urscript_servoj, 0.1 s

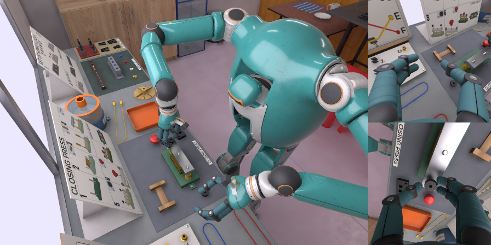R joints 89 43 -78 103 87 -83 55, 421 -61 103, -1 1 -100, 91 40 -1, 28, tips 0 -23 146, 12 22 147, -12 22 147. L joints 22 76 -20 127 -121 40 -71, 473 234 161, 66 -48 -58, -58 -81 1, 44, tips 0 31 145, 12 -30 146, -12 -30 147. Torso joints 480. Base. Camera 672 495 809, -34 -61 -71, -87 49 -1
servoj([1.5529, 0.7485, -1.3608, 1.7958, 1.5263, -1.4423, 0.9512]) # right
rq_move(199) # right
set_thumb([0.000, -0.023, 0.146]) # right
set_index([0.012, 0.022, 0.147]) # right
set_middle([-0.012, 0.022, 0.147]) # right
servoj([0.3815, 1.3204, -0.3472, 2.2239, -2.1058, 0.6907, -1.2384]) # left
rq_move(165) # left
set_thumb([0.000, 0.031, 0.145]) # left
set_index([0.012, -0.030, 0.146]) # left
set_middle([-0.012, -0.030, 0.147]) # left
set_torso([0.480])
set_base([0.000, 0.000, 0.0000])

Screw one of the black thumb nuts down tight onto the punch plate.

servoj([1.5531, 0.7473, -1.3608, 1.8006, 1.5177, -1.4456, 0.5047]) # right
rq_move(198) # right
set_index([0.012, 0.021, 0.147]) # right
set_middle([-0.012, 0.021, 0.147]) # right
